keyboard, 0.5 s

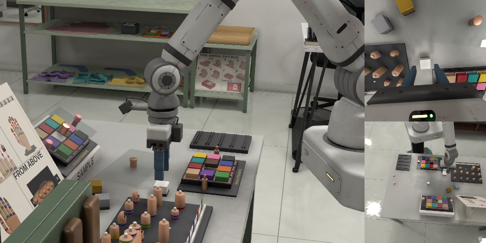R -32 558 1292, 1 100 0, 18 0 98, 46. Camera 606, 1 32 95, 100 -3 0

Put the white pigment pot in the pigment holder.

> f15
